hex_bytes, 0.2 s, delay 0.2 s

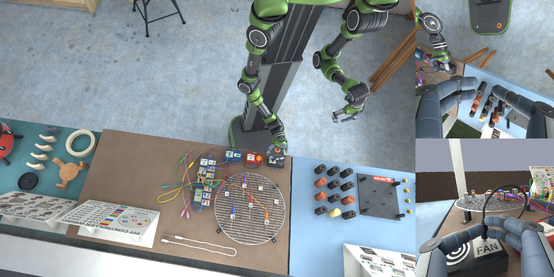R 380 1472 522, -41 2 -91, -91 -4 40, 2, tips 0 -10 127, 12 8 130, -12 10 131. L 712 1287 678, -28 95 -16, 96 29 3, 22, tips 0 20 130, 12 -19 131, -12 -19 130. Base. Camera 2389, 0 91 41, 100 0 0

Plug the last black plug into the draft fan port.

7DC8008027FE8147E9FFF800800800800800800800800800800800800800800800D22800800800800800800800800800800800800
